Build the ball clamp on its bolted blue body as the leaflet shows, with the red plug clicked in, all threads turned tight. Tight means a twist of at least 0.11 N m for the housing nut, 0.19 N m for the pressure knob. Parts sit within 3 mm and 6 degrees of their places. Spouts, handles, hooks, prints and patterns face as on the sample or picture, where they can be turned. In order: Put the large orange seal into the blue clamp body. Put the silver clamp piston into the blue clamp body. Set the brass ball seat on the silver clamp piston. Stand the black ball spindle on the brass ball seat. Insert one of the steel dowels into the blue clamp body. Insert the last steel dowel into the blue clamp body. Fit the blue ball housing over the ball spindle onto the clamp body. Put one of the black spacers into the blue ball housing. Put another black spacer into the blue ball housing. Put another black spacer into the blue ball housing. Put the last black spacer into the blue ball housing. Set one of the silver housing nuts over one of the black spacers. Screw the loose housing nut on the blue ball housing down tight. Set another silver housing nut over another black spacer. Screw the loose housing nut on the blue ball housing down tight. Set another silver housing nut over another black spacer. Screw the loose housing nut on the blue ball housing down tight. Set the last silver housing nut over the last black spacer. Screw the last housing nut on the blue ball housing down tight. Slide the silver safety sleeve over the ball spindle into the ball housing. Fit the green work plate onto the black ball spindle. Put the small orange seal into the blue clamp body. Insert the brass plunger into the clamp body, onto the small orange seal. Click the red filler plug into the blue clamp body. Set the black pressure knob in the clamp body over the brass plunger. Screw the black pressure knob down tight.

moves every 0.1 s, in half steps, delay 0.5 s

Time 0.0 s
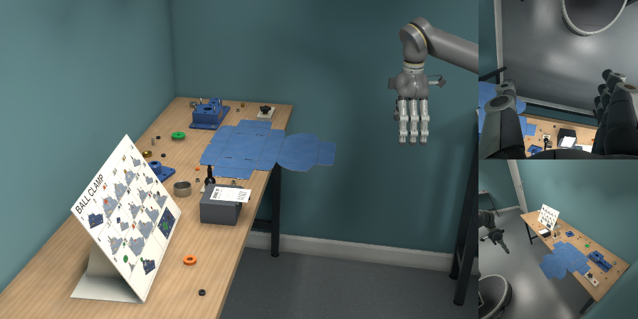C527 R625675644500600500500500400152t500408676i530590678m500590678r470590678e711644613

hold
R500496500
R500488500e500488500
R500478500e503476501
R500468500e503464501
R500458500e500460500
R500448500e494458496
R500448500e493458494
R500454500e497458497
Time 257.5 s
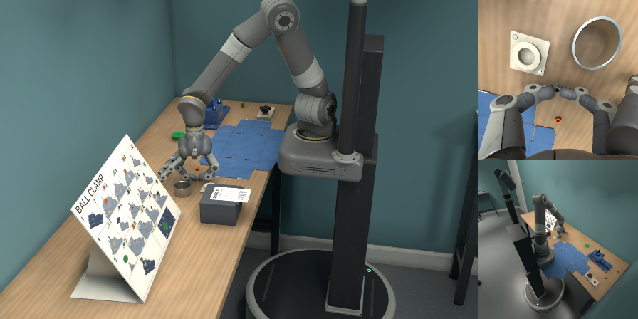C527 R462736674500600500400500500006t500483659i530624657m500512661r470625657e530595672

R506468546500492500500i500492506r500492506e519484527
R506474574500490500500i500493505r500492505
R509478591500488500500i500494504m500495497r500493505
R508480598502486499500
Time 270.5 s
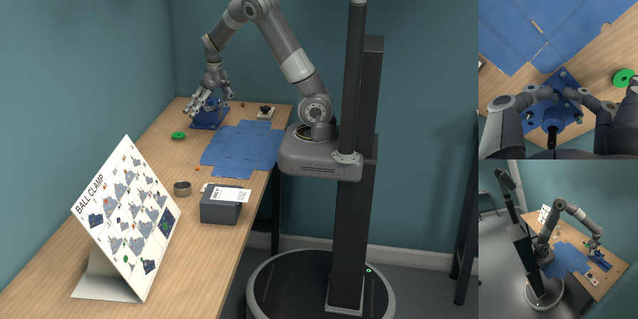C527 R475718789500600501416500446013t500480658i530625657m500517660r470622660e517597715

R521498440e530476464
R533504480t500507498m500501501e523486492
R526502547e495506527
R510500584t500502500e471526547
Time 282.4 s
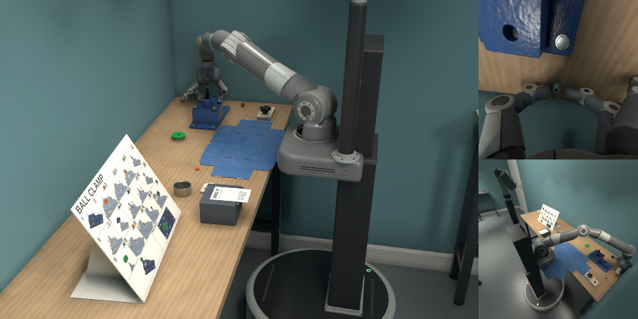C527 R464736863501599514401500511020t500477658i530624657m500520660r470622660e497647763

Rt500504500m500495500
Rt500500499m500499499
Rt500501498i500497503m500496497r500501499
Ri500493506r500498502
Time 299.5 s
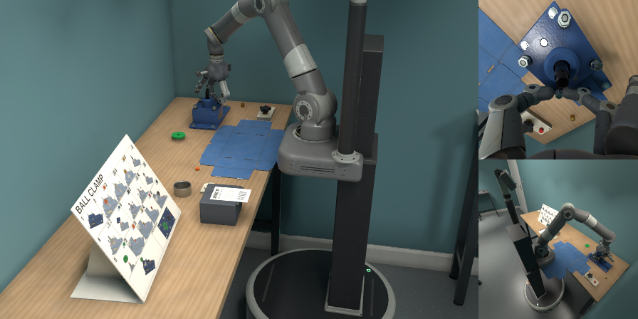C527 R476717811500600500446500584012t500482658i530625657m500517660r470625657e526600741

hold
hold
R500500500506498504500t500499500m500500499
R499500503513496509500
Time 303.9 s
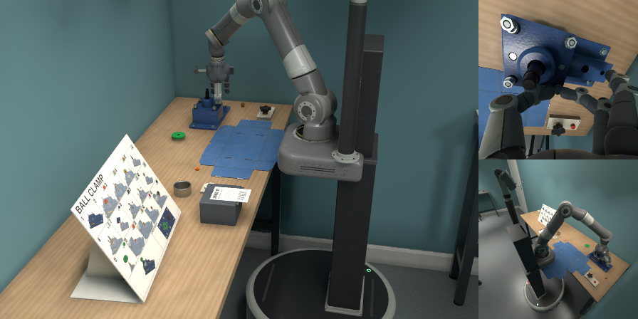C527 R477717813501599512502488599008t500482659i530594676m500513659r470597675e524598734

R497500499494472501500t500501500i500517491r500518488
R497500499491460500500i500520488m500501501r500519487
R497502497490452498500t500502500i500518488r500515489
R496500495489448496500i500514490r500510492
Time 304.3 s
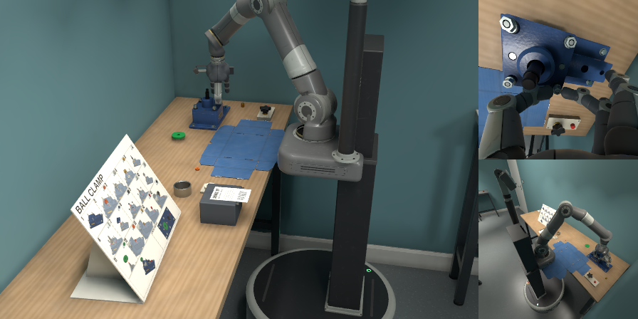C527 R477717813501599512502488599013t500479659i530594676m500515659r470598675e524598734

R497500497489452496500
R497502497492464497500
R497502497495476498500i500501498r500502499
R484500490i500502498
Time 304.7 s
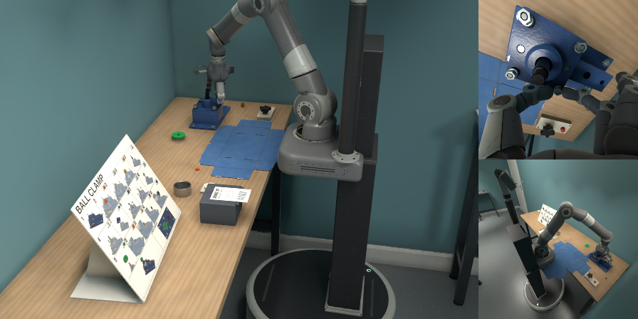C527 R477717812499600507478493597014t500479658i530612666m500516660r470616664e525598736

R480500485500498500500i500503497r500501499
R525502486
R572500500i500505496r500502498
R559498523r500504496
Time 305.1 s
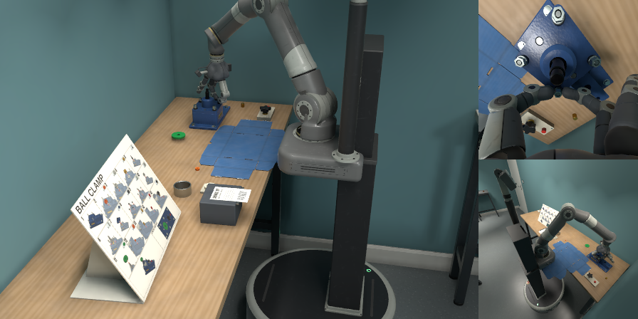C527 R476718812500600500448500586013t500481658i530622659m500517660r470623659e526600741

R522504543m500489496e503514530
R452502531i500501499m500491496r500504496
R418500509m500497499
R441500477m500499500r500504496
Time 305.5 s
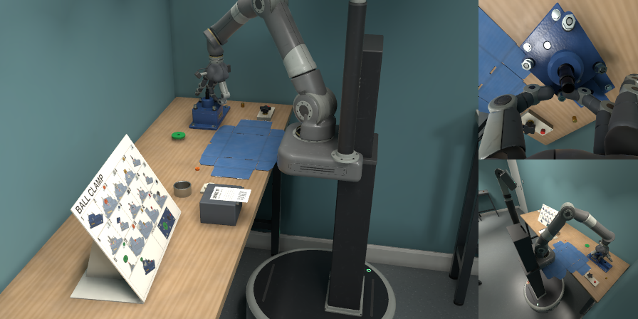C527 R477718809500600500445500584018t500481658i530621660m500522662r470622660e526600740

R465502452m500501500r500503497
R511504453t500509498
R576504487t500505498m500501500
R565496525t500502499
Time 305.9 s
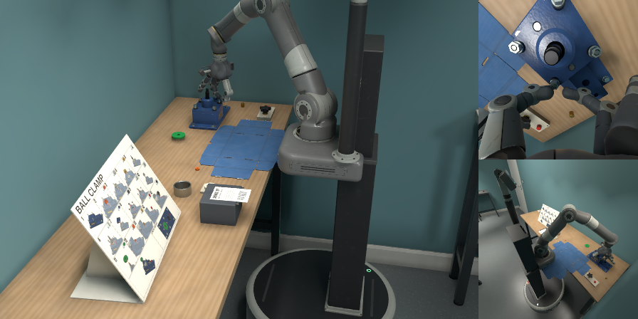C527 R478718816501600500446501584015t500477659i530625657m500516660r470622659e527601744

R533500558
R494502564t500499500m500494498r500503497
R466496551
R472498502m500501500
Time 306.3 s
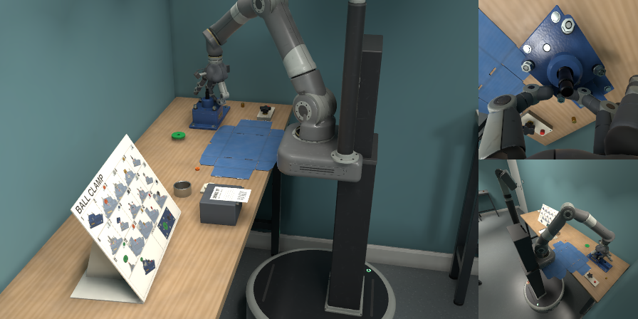C527 R476718808500600500445500584015t500480658i530625657m500519661r470621660e527600741

R496502473t500509497m500501500r500503497
R518500481t500510497
R523494498t500505498
R513496505t500501500r500503497
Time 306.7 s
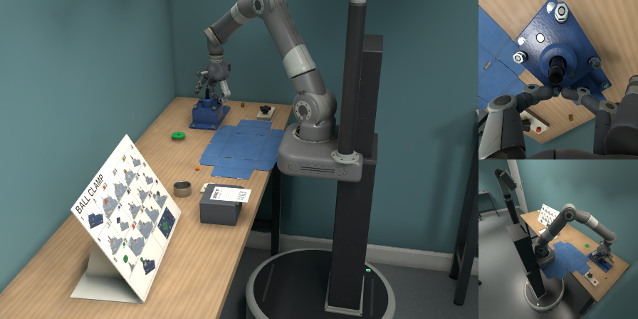C527 R476718814501600499445501584016t500476659i530625657m500515660r470621661e526601743

R506500504
Rr500503497
R503500501t500499500r500503497
R503500503r500503497
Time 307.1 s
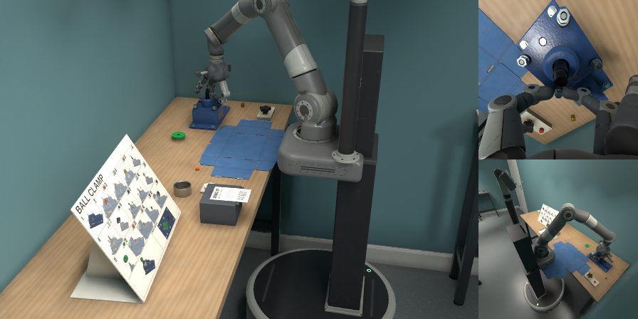C527 R476717811500600500446500584012t500481658i530625657m500517660r470619662e526600742

R503500501m500500501
Rr500505496
hold
R500500500500498500500t500499500
R500502500503486501500r500505496
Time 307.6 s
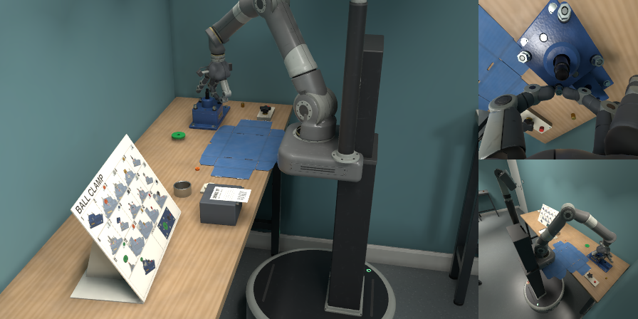C527 R477717812500600500446500584012t500481658i530625657m500517660r470617663e527600741

R500502500504474505500r500505496
R500500500505464506500m500500499
R498500501508458507500
R496500502508456507500
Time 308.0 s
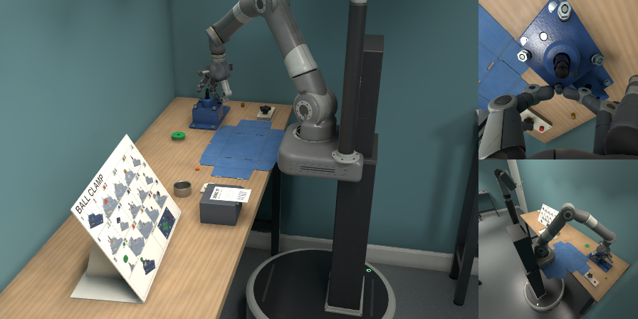C527 R477717812500600500446500584013t500481658i530625657m500518661r470618663e527600742

R498500501506458508500
R501500502503466507500
R501500502502478504500t500504500m500496500
R498498501501490502500t500505500m500495500
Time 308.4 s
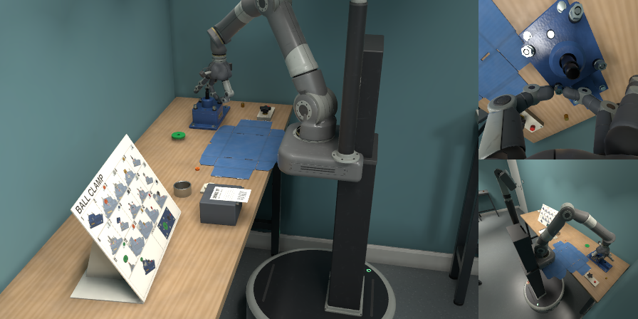C527 R477717812497600502432496573014t500480658i530625657m500518661r470623658e529599741

Rt500502500
R498500501t500499499m500495500
Rt500507495i500497503m500490494r500497503
Rt500515491i500494506m500479486r500493506
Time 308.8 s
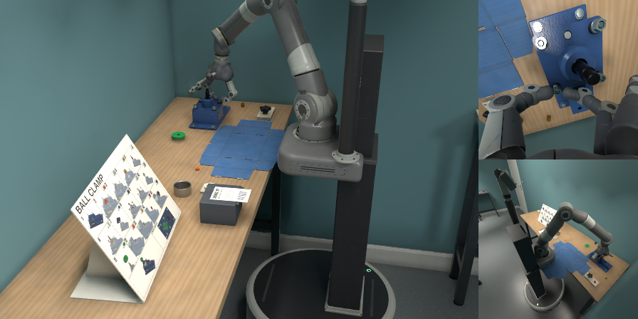C527 R477717813491599505413489549014t500480658i530625657m500518660r470625657e534597741

Rt500521487i500493506m500473479r500493506
Ri500492506m500474481r500492506
Rt500521487i500492506m500473481r500492506
Ri500492506r500492506
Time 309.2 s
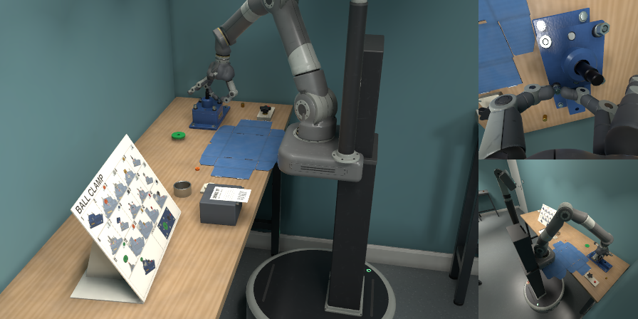C527 R477717813489599505411488544010t500481659i530625657m500514660r470625657e534597742

Ri500492505m500472481r500492505
Ri500492505r500492505
R498502501500512500500i500492505r500492505
R498502501500526500500i500492505m500472480r500492505
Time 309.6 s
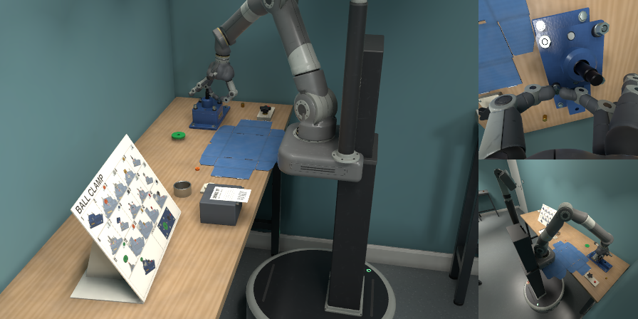C527 R477717813490599505411488545006t500482658i530618663m500512659r470618663e534597742

R498502501500536500500i500492504r500493504
R500502500501540502500
R500502500501544502500
R498502501500544500500i500496502r500498501
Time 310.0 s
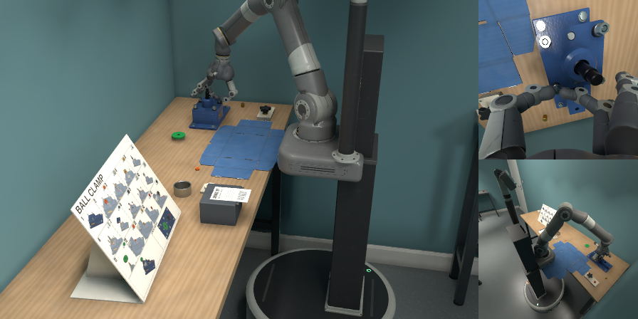C527 R477717813490599505411488545006t500483658i530608669m500512659r470608670e534597742

R498502501499542498500
R498502501500538500500
R498502501500526500500
hold
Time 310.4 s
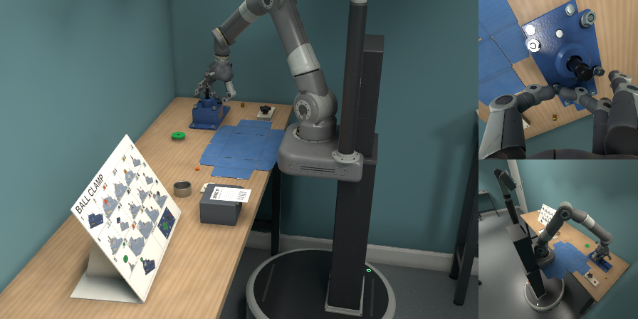C527 R477717813491599508425488565006t500483658i530599675m500512659r470600674e533597739

R498502501500502500500
hold
hold
R500502500500512500500
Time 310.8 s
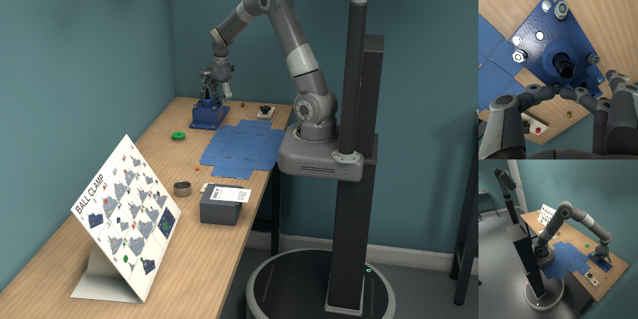C527 R477717813494599510449488585006t500483658i530595676m500512659r470598675e530597737

R500502500500524500500
R500502500502530499500
R500502500502534499500
R500502500500538500500
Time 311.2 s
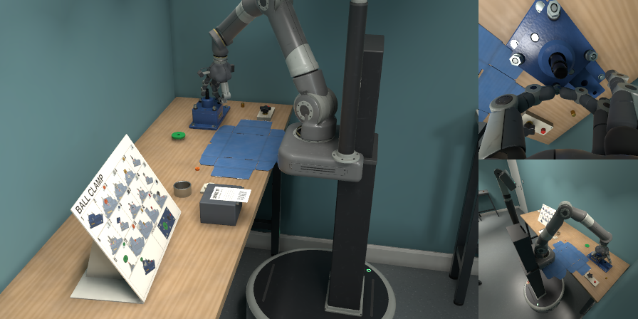C527 R477717813495599510453489588006t500483658i530595676m500512659r470598675e529597737

R500502500500538500500
R500502500500538500500
R500502500500534500500
R500502500500522500500
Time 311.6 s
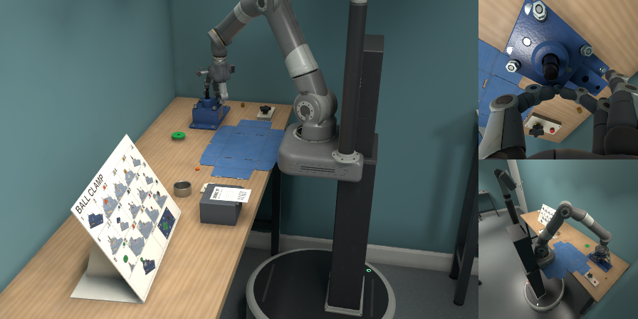C527 R477717813497599512470488595006t500483658i530595676m500512659r470598675e528597736

R500502500500510500500
hold
hold
hold
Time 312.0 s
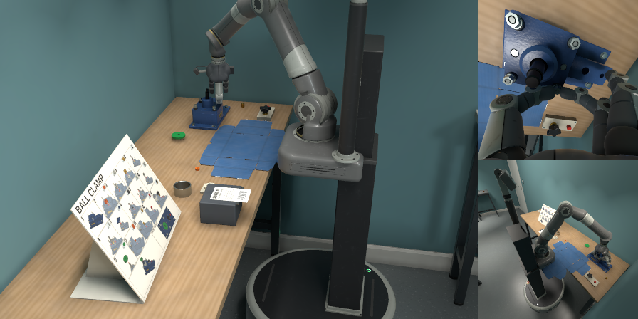C527 R477717813500599512498488599006t500483658i530595676m500512659r470598675e525598734

R500500500t500511494m500484492
Rt500500501m500499500
Rt500498500m500501500
R500500500t500497500m500503500
Rt500497499m500503500
hold
R500500500500498500500
R499500498498486501500i500513493m500501500r500512493
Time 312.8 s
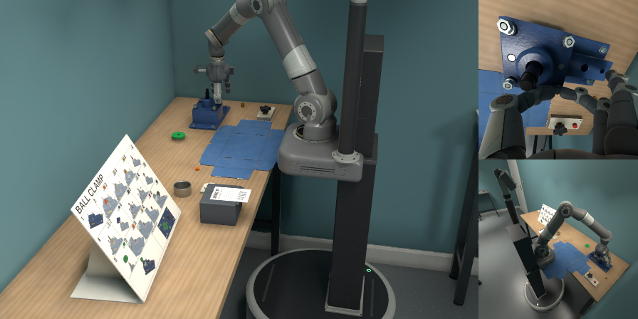C527 R477717813501599512506488599006t500483659i530595676m500512660r470598675e524598734

R497500499496470500500t500501500i500519490m500501500r500516490
R497500499491456500500i500519489m500501500r500516490
R497502497488448499500i500515490r500514490
R497500497490446498500i500509492r500511492
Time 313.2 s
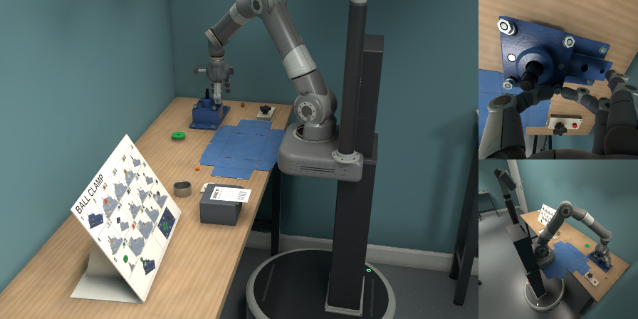C527 R477717813501599512506488599012t500480658i530595676m500515660r470598675e524598734

R497500497492450497500i500507494
R497500497492462497500i500505496
R495502498495476498500i500505496r500502498
R485502491497488499500i500505496r500502498
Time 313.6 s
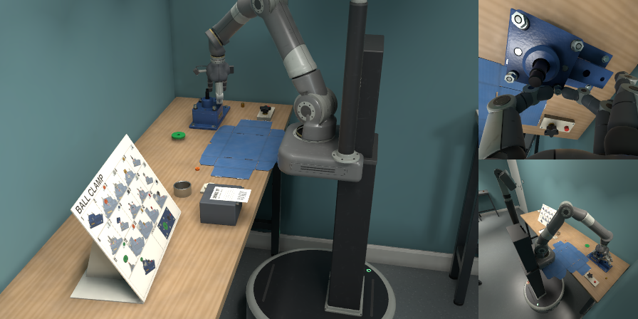C527 R477717812499600508485492599013t500480658i530611668m500516660r470612667e525599736

R482500484i500505496
R525500486r500502498
R572500498
R557498524
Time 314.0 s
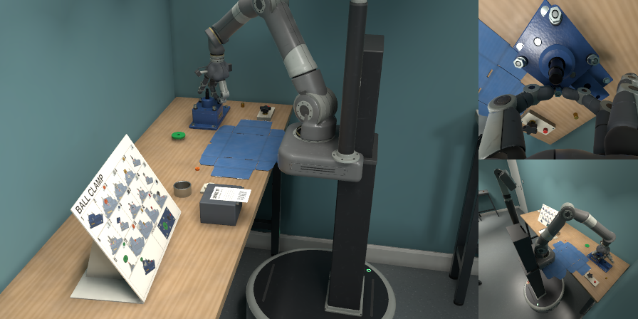C527 R476717812499600501450499587013t500480658i530618663m500517660r470622660e526600741

R528506547m500490497
R458506533m500490497
R416500508m500497499
R441500477m500499500
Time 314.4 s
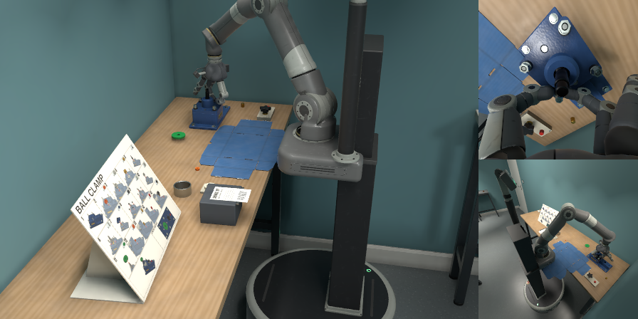C527 R476718809500600500446500584013t500480658i530623658m500517660r470624658e527600740

R459504446t500508497m500501500
R506504446501500502500t500510496
R572502484
R565498527t500502499
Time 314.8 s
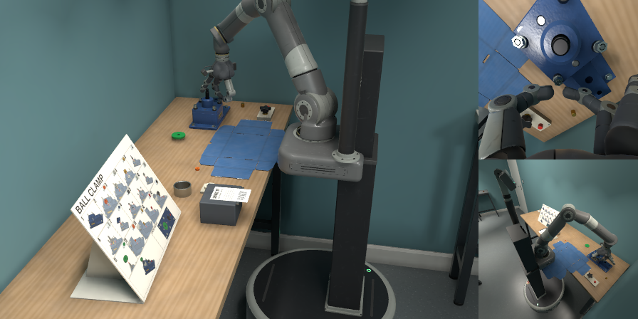C527 R479718816500600499446500584014t500480658i530624657m500517660r470624657e527601743

R533502558t500499500
R493502562501508497500m500494498
R463498543m500498500
R461498492t500502500m500499500
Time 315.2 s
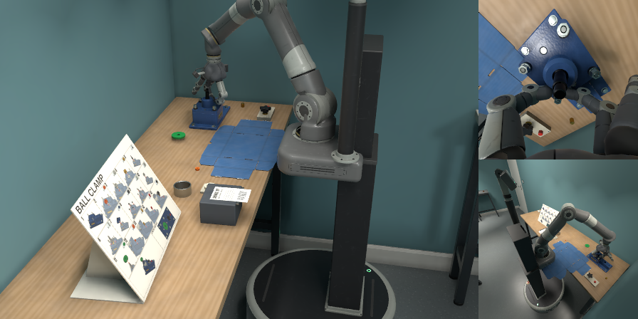C527 R474718809500600500445500583013t500480658i530624657m500516660r470625657e526600740

R487504468t500509498m500501500
R518502481t500509498
R526494499500500500500t500504499
R514496507t500501500
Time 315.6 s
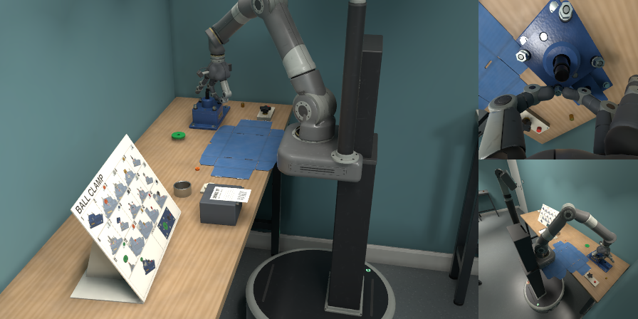C527 R477718814501600499445501583015t500479658i530625657m500517660r470625657e526601743

R506500504t500499500
R503500501
hold
R501500502m500499500
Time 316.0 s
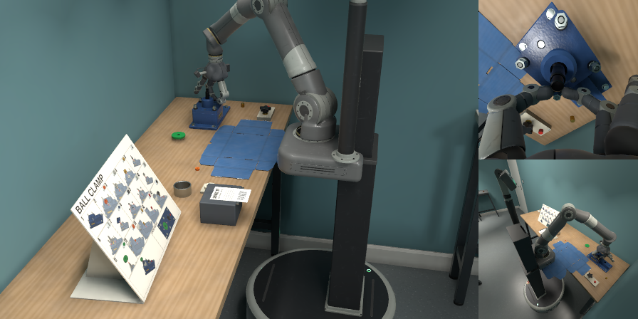C527 R475718811500600500446500584013t500480658i530625657m500517660r470625657e526601741

hold
hold
hold
R500500500503486501500t500499500m500501500
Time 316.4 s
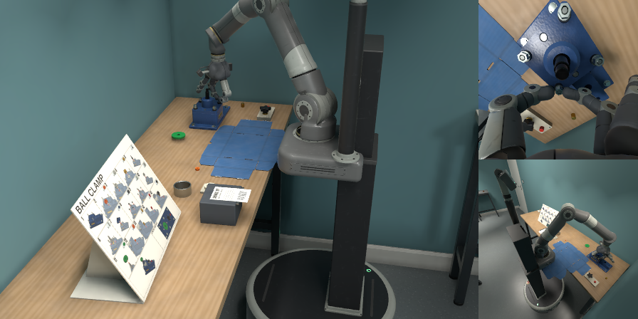C527 R477717812500600500446500584013t500481658i530625657m500518660r470625657e526600741

R500500500503470503500
R500500500504460505500
R500502500505456506500
R500500500505454506500
R498500501505452506500
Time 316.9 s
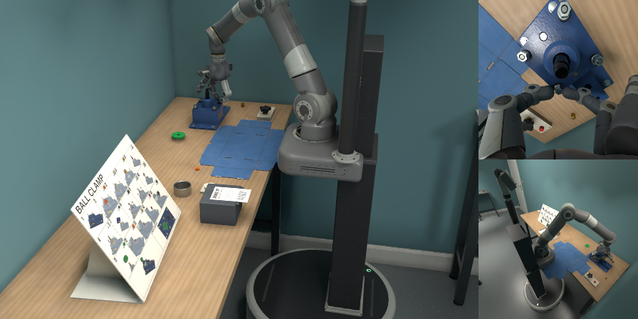C527 R477717812500600500446500584013t500481658i530625657m500517660r470625657e526600741

R498500501503452507500
R501500502503456505500
R501500502503466505500
R498500501502478504500t500505500m500496500
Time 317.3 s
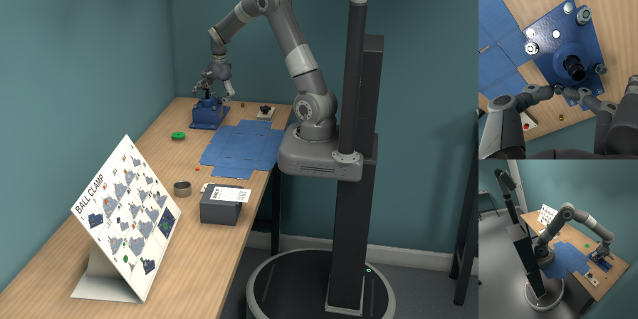C527 R477717812497600503425496566015t500480658i530625657m500518660r470625657e529599741

R500500500501488502500m500495500
R500500500t500501500m500495500
Rt500499500m500495500
Rt500503498i500499501m500494497r500499501
